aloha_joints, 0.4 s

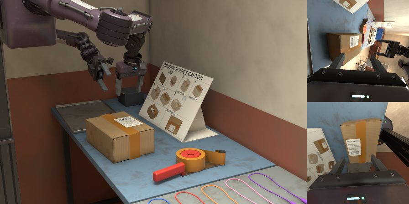R joints 56 62 -70 119 -76 -7 46, 376 -180 1076, -2 27 -96, -100 -8 0, 80. L joints 9 55 -38 108 -47 15 115, 378 70 1055, 7 -88 -47, 4 -47 88, 80. Torso joints 942. Base. Camera -238 -1616 1511, 43 85 -30, 89 -45 -1
[0.164, 0.960, -0.661, 1.892, -0.824, 0.258, 2.008, 0.73, 0.982, 1.090, -1.219, 2.076, -1.328, -0.128, 0.803, 0.73, 0.942, 0.000, 0.000, 0.000]

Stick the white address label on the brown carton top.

done
